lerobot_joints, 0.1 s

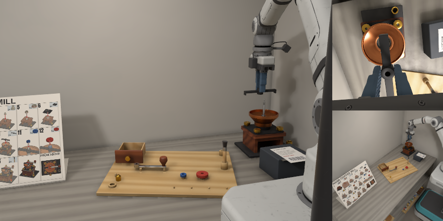R joints 16 40 77 0 62 80, 669 -172 249, 1 0 -100, -99 11 -1, 21. Torso joints 512. Base. Camera -391 449 488, 94 -23 -26, -25 -97 -3
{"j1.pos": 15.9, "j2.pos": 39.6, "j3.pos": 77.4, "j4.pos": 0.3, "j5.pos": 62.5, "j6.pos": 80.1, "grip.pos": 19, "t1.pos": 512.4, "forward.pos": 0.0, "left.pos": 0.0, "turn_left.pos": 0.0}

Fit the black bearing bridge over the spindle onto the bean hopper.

{"j1.pos": 17.6, "j2.pos": 41.9, "j3.pos": 74.8, "j4.pos": 0.3, "j5.pos": 62.8, "j6.pos": 77.9, "grip.pos": 11, "t1.pos": 512.4, "forward.pos": -0.1, "left.pos": 0.0, "turn_left.pos": 0.0}
